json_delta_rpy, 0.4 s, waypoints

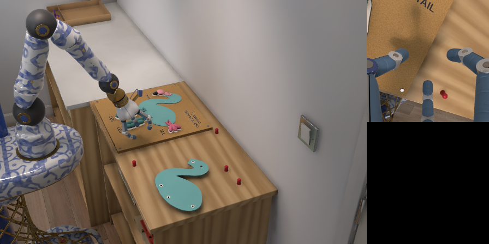R 451 -35 89, 40 -2 -92, -1 -100 2, 63, tips 0 -40 147, 34 20 146, -34 19 146. Base. Camera 45 -1510 1151, 31 77 -56, 92 -38 -2

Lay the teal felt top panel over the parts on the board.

{"arm": {"position": {"x": 7.4, "y": -168.2, "z": -1.4}, "rotation": {"roll": -20.1, "pitch": -1.2, "yaw": 12.6}, "thumb": {"thumb_x": 0.0, "thumb_y": -0.1, "thumb_z": 0.0}, "index": {"index_x": 0.2, "index_y": 0.3, "index_z": -0.1}, "middle": {"middle_x": 0.1, "middle_y": -0.5, "middle_z": -0.1}}}
